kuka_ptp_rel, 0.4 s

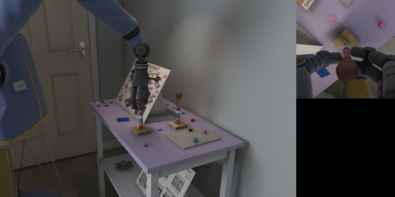R joints 134 14 -129 110 -52 32 -72, 697 -10 120, -1 0 -100, -28 -96 1, 13, tips 0 -19 158, 15 18 160, -15 17 160. Torso joints 455. Base. Camera 821 -1088 508, -8 95 -30, 100 9 0

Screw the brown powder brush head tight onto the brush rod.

PTP_REL {A1 3.66, A2 -2.49, A3 -5.32, A4 0.87, A5 7.38, A6 1.58, A7 -41.16}
GRIP(13.2)
SET_torso({t1 -1.2})
